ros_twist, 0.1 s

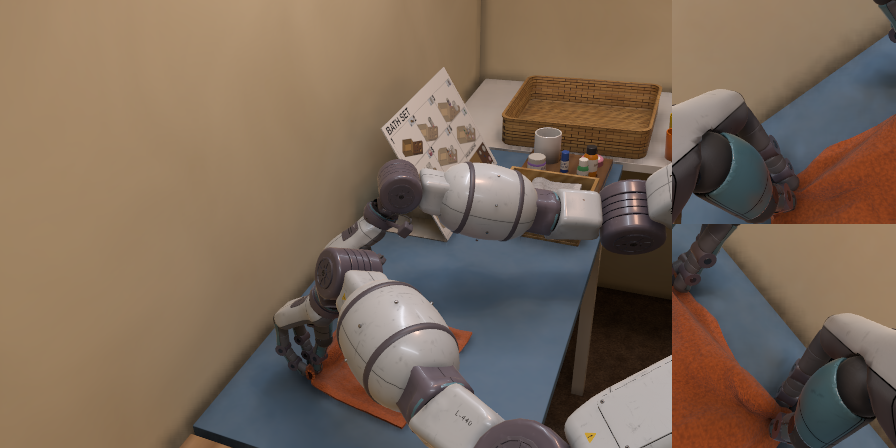R 850 -124 833, -5 -1 -100, 91 41 -5, 1, tips 20 42 154, 27 64 155, 6 63 154. L 846 80 834, -5 1 -100, -100 9 5, 0, tips 18 -47 154, 29 -62 155, 5 -64 155. Camera 343 943 1693, 38 -77 -50, -91 -40 -8

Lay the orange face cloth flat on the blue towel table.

right_twist: {linear: {x: 0.004, y: -0.002, z: -0.001}, angular: {x: 0.00, y: 0.00, z: 0.00}}
right_gripper: {position: 0.000}
right_thumb: {thumb_x: -0.001, thumb_y: -0.024, thumb_z: 0.008}
right_index: {index_x: 0.000, index_y: 0.019, index_z: 0.003}
right_middle: {middle_x: -0.002, middle_y: 0.010, middle_z: 0.001}
left_twist: {linear: {x: 0.001, y: 0.000, z: 0.000}, angular: {x: 0.00, y: 0.00, z: 0.00}}
left_gripper: {position: 0.000}
left_thumb: {thumb_x: -0.003, thumb_y: 0.014, thumb_z: 0.007}
left_index: {index_x: 0.001, index_y: -0.014, index_z: 0.003}
left_middle: {middle_x: -0.005, middle_y: -0.010, middle_z: 0.007}
